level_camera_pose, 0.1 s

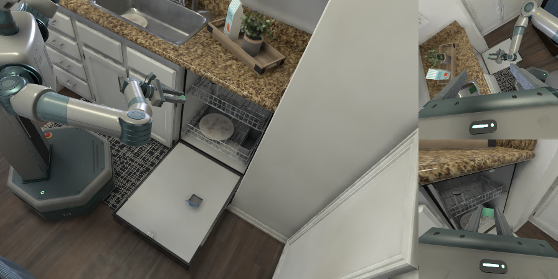R -1 949 975, 85 42 33, 31 11 -94, 36. L -234 410 1080, 46 85 -25, -71 18 -67, 128. Camera 1760, 11 79 61, 99 -14 0
R500737494585542533531511406036 L441602520546585475429518433128

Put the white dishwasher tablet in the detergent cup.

R502749480585536539536514408033
